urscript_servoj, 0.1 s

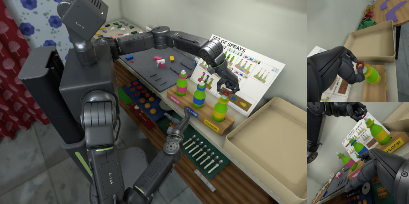R joints -9 48 -21 127 119 -22 11, 375 -73 937, -14 99 0, 99 14 0, 81, tips 13 -10 103, 18 89 104, 3 90 105, -11 90 102, -24 88 86. L joints 93 9 -82 76 71 -66 48, 586 -103 1030, -8 -14 -99, -90 43 1, 11, tips 15 -23 91, 15 -55 91, 6 -37 54, -8 -35 49, -18 -34 44. Torso joints 681. Base. Camera 181 -604 1569, 12 69 -71, 98 -21 -4
servoj([-0.1501, 0.8399, -0.3657, 2.2124, 2.0822, -0.3803, 0.1914]) # right
rq_move(0) # right
set_thumb([0.013, -0.010, 0.103]) # right
set_index([0.018, 0.089, 0.104]) # right
set_middle([0.003, 0.090, 0.105]) # right
set_ring([-0.011, 0.090, 0.102]) # right
set_little([-0.024, 0.088, 0.086]) # right
servoj([1.6219, 0.1559, -1.4357, 1.3273, 1.2441, -1.1591, 0.8331]) # left
rq_move(221) # left
set_thumb([0.015, -0.023, 0.091]) # left
set_index([0.015, -0.055, 0.091]) # left
set_middle([0.006, -0.037, 0.054]) # left
set_ring([-0.008, -0.035, 0.049]) # left
set_little([-0.018, -0.034, 0.044]) # left
set_torso([0.681])
set_base([0.000, 0.000, 0.0000])

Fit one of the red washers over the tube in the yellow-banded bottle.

servoj([1.6216, 0.1632, -1.4349, 1.3356, 1.2441, -1.1600, 0.8340]) # left
rq_move(255) # left
set_thumb([0.015, -0.026, 0.089]) # left
set_index([0.015, -0.050, 0.089]) # left
set_base([0.000, 0.000, -0.0002])
